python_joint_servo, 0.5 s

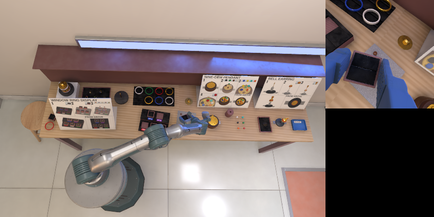R joints 61 68 64 46 55 62, 501 -550 150, 54 25 -80, 45 -89 2, 48. Torso joints 312. Base. Camera -29 -363 1630, 36 0 -93, 11 -99 4
arm.servo_j([1.068, 1.184, 1.120, 0.807, 0.965, 1.075])
arm.gripper.move(0.048)
torso.move(0.312)
base.move(0.000, 0.000, 0.000)

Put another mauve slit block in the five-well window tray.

arm.servo_j([1.068, 1.185, 1.118, 0.807, 0.965, 1.076])
arm.gripper.move(0.040)
base.move(-0.008, 0.137, 0.001)
